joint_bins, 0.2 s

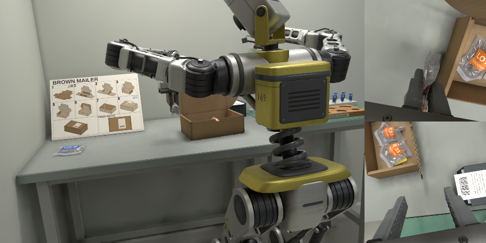R joints 106 39 -92 68 120 -84 -61, 553 -171 233, 7 46 -88, 100 2 9, 56. L joints 113 47 -111 102 104 -83 53, 447 216 129, 0 0 -100, 3 -100 0, 9. Torso joints 337. Base. Camera -831 494 386, 95 -23 -23, -25 -97 -7

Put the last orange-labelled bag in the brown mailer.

128 128 128 128 128 128 128 130 121 99 135 115 131 131 144 15 128 128 128 128
